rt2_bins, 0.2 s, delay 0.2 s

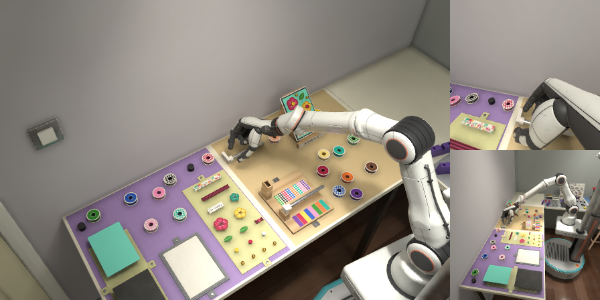R 716 304 869, -4 54 -84, 100 8 1, 27, tips 21 33 177, 21 100 178, 9 61 105, -14 57 94, -30 56 85. Base. Camera -227 791 2147, 58 -27 -77, -43 -90 0

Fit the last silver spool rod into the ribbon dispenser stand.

0 130 129 126 131 129 128 205 128 128 128 128 128 128 128 128 128 128 128 128 128 128 128 128 128 128
